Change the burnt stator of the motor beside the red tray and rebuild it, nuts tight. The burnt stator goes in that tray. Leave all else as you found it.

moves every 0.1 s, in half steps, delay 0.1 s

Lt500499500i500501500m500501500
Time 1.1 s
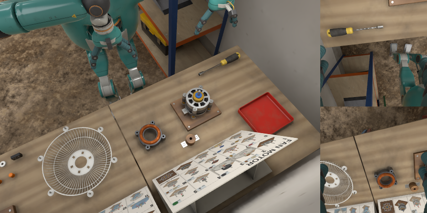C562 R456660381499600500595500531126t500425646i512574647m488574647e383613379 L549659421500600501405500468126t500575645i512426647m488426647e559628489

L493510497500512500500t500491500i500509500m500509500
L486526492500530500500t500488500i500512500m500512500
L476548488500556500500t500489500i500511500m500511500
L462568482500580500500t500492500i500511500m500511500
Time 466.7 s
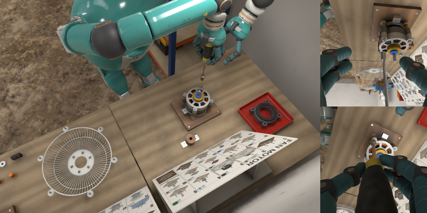C562 R536656382500600500582500443015t500484645i512515646m488516646e466609357 L552673402452582469553499415066t500545646i512462647m488462647e582631493

R501474530530558495500e481488493 L490444532494476503500t500499500i500504500m500504500
R499496531538576495500e471500473 L491444530495476505500t500498500i500501500m500501500
R500506533545584500500e469514461 L491444530495476505500t500498500i500502500m500502500
R500512536550584507500e473530452 L491440530495474505500t500493499i500504499m500504499
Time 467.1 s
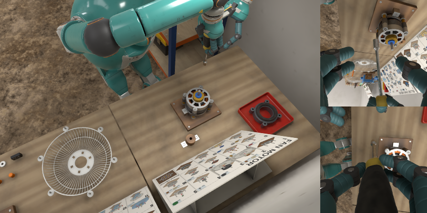C562 R536651389508598520549514414015t500484645i512515646m488516646e463607356 L550661409456579458567498426058t500540646i512465647m488465647e579629505

R501518538551582513500 L491442530495474507500t500499500i500501500m500501500
R501520538554580519500 L491442530495476507500t500499500i500498500m500499500
R501522538555574523500e476542456 L489444530493476507500
R501518530545558522500 L486446525492474510500i500498500m500498500
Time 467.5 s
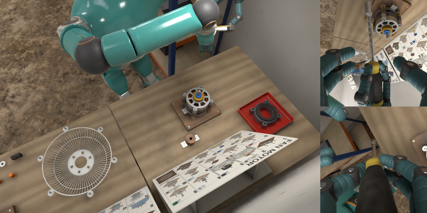C562 R537655398519586548491550414015t500484645i512515646m488516646e456613347 L548648415462576446580498441054t500537645i512466646m488466647e575628516

R502512522534540518500 L482456515492472510500
R500504512518520509500 L476490492495482507500
R498502502507506503500 L474526470498494502500
R500500498 L478544457
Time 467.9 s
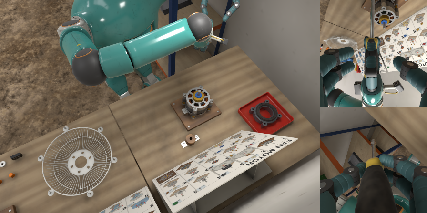C562 R537657403524577559465564431015t500484645i512515646m488516646e454618341 L544643416468571437589500454055t500537645i512465646m488465647e572629522

L480546459
L482538469
L486530476
L488524480
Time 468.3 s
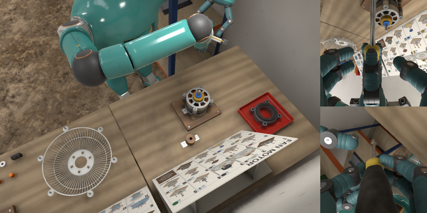C562 R537657403524577560465564432015t500484645i512515646m488516646e453618341 L540652408468571437589500454055t500537645i512465646m488465647e575628515

L491518483
L496510491
hold
hold
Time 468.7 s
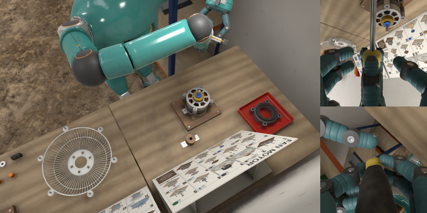C562 R537657403524577560465564432015t500484645i512515646m488516646e453618341 L539655405468571437589500454055t500537645i512465646m488465647e576628512

hold
Lt500492500i500508500m500508500
Lt500488500i500512500m500512500
Lt500488500i500512500m500512500
Lt500488500i500512500m500512500
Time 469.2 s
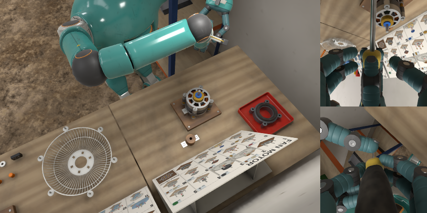C562 R537657403524577560465564432015t500484645i512515646m488516646e453618341 L539655405468571437589500454040t500529646i512472647m488472647e576628512

Lt500488500i500512500m500512500
Lt500489500i500512500m500512500
L500500500t500495497i500504498m500505498
Lt500483491i500513494m500513494
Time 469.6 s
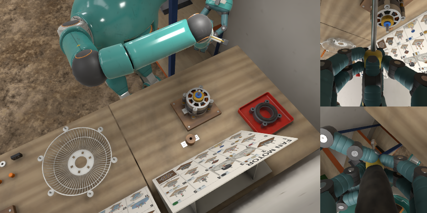C562 R537657402524577560465564432015t500484645i512516646m488516646e453618341 L539655405468571437589500454022t500519646i512481647m488480647e576628512

Lt500472483i500522489m500522489
Lt500471483i500524489m500524488
Lt500470483i500526489m500527488
hold
hold
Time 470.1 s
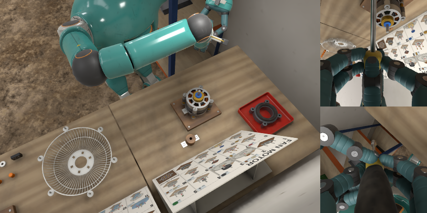C562 R537657403524577560465564432015t500484645i512515646m488516646e454618341 L539655405468571437589500454018t500517644i512481646m488481646e576628512

Rt500511496i500492497m500491497
Rt500501500i500499500m500499500
Rt500499500i500501500m500501500
Rt500498500i500503500m500503500
Rt500497500i500504500m500504500
Rt500492500i500508500m500508500
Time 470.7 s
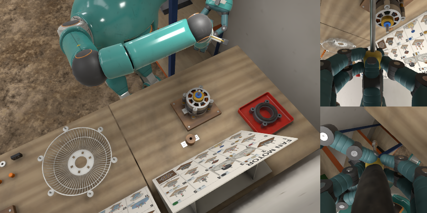C562 R537657403524577560465564432019t500481646i512517646m488518646e453618341 L539655405468571437589500454018t500517644i512481646m488481646e576628512

Rt500486500i500515500m500513500
Ri500512500
Rt500493500i500507500
hold
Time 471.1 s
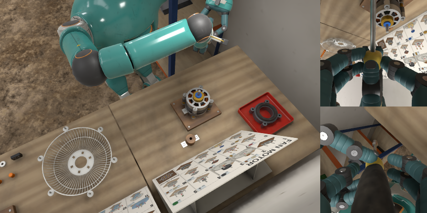C562 R537657403524577560465564432042t500470646i512529646m488529647e453618341 L539655405468571437589500454018t500517644i512482646m488481646e576628512

hold
hold
R497494494
R493480485
R489460472e484500493
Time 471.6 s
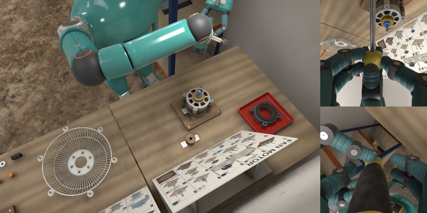C562 R537656402524577560465564432047t500468646i512531646m488532646e453618341 L539655405468571437589500454018t500517644i512482646m488481646e576628512

R482444456e482502489 Le496494503
R478432445
R476428443
R469438441496500501500
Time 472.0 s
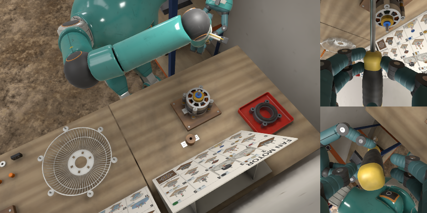C562 R533643392524576560465564432047t500468646i512531646m488532646e449618339 L539655405468571437589500454018t500517644i512482646m488481646e576627513

R458458436488502500500
R443486433480502502500 L502502502499508492500
R431516435472502503500e435490487 L507504505496522478500
R427534434468504504500e427494487 L512510508493540461500
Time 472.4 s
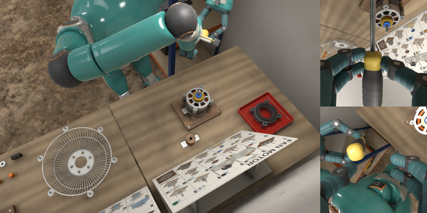C562 R522637378524583551464556426047t500468646i512531646m488532646e441615338 L539655405468572438587495450018t500517644i512482646m488481646e576627513

R427538434468504504500e425496489 L517514513490560445500
R425540434468504504500 L521518517491572437500
R425540434466504504500 L523520516491578437500
R425540434466504504500 L521518517491580439500
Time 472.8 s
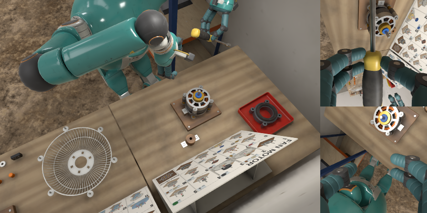C562 R504647361524594526460534415047t500468646i512531646m488532646e420615335 L544659409473581448539460417018t500517644i512482646m488481646e577627510

R425538434467504506500 L521518517493582440500
R425540434467504506500 L521518517496586444500e503494485
R425540434467502506500 L523520516497586448500
R428538436468502506500e430518506 L521518517497588450500
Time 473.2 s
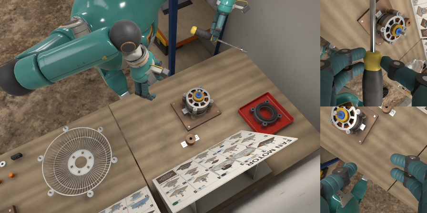C562 R490654348521598504457513411047t500468646i512531646m488532646e408618334 L548663412478588459474454415018t500517644i512482646m488481646e577627508

R430538439470504505500e433518510 L521520517500590453500
R440532450474504505500 L521520517500592457500t500471485i500526488
R457522463480502504500 L519520515501594461500
R476512478488500502500 L519520515504594463500e504498479
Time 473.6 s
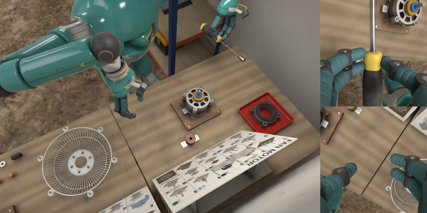C562 R475662336518597484455494411047t500468646i512531646m488532646e394622336 L553667416484594471415472455018t500517644i512482646m488481646e579628505

R490506490494500501500 L519522515506594466500e505498481
R498502498 L519522513507598470500e506502479
L519524513510598474500e508506476
L517524513510598476500e506504477
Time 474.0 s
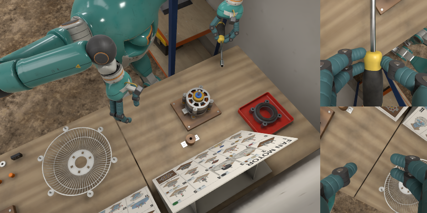C562 R473663334517596480455490411047t500468646i512531646m488532646e391623337 L557672420491598485403495524018t500517644i512482646m488482646e580628500

L514524512513600479500
L517532513514590485500
L521542517510568490500
L526556522507544495500
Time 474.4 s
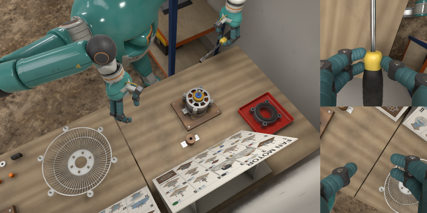C562 R473663334517597480455490411047t500468646i512531646m488532646e391623337 L561679423498600498439500580018t500517644i512482646m488482646e581630495

L527570526504520497500
L527580524
L522584520
L519584517e500516522
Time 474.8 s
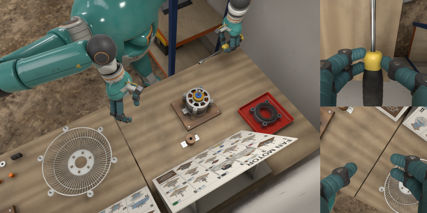C562 R473663334517597480455490411047t500468646i512531646m488532646e391623337 L567695428500600501451499587018t500517644i512482646m488482646e582636499

L519586515
L517574513
L512558512
L507536507498500500500
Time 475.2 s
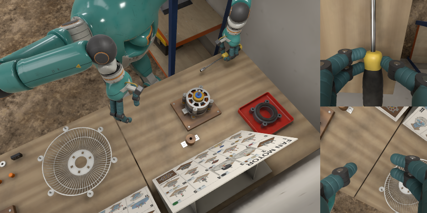C562 R473663334517597480455490411047t500468646i512531646m488532646e391624337 L571712431500600501451499587018t500517644i512482646m488482646e583640502

L503516504
hold
hold
L500514500498504502500
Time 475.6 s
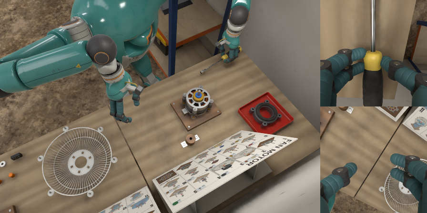C562 R473663334517597480455490411047t500468646i512531646m488532646e391624337 L571715431500600500451500587018t500517644i512482646m488482646e583642503

L500528500499506504500
L500532500499506504500
L498528498496506503500
L498524500
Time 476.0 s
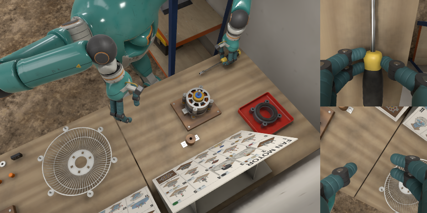C562 R473663334517597480455490411047t500468646i512531646m488532646e391624337 L571722431497600499455500589018t500517644i512482646m488482646e583644503

L498518500
hold
L500504500
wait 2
Lt500484494i500513495m500514495
